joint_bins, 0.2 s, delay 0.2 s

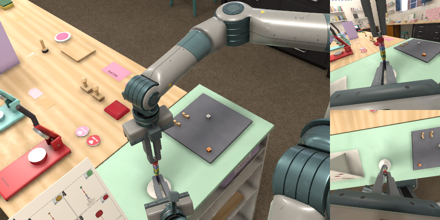R joints 86 -14 -93 78 -93 86 109, 503 235 981, 0 0 -100, -31 -95 0, 13. L joints -21 40 -10 126 -144 23 -5, 498 240 867, 81 -48 -34, -51 -86 -1, 9. Torso joints 774. Base. Camera -4 624 1833, 52 -46 -72, -73 -68 -8

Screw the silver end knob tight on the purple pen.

128 128 129 127 127 129 180 17 128 128 128 128 128 128 128 0 128 128 128 128
